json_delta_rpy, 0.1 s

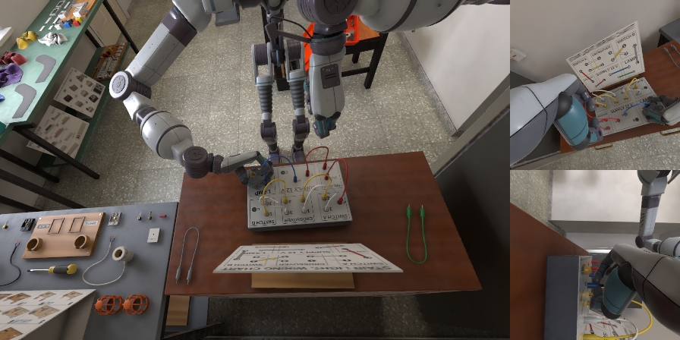R 667 -85 75, 59 65 -49, -63 74 23, 0, tips 21 43 132, 29 67 135, 9 56 79. L 637 61 333, -25 -5 -97, -95 -17 25, 8, tips 24 -38 133, 26 -78 136, 9 -54 93. Base. Camera 1030 -27 799, -49 -12 -86, 3 99 -16

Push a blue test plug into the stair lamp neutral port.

{"right": {"position": {"x": -0.5, "y": 0.7, "z": -1.6}, "rotation": {"roll": 0.0, "pitch": 0.4, "yaw": 1.6}}}
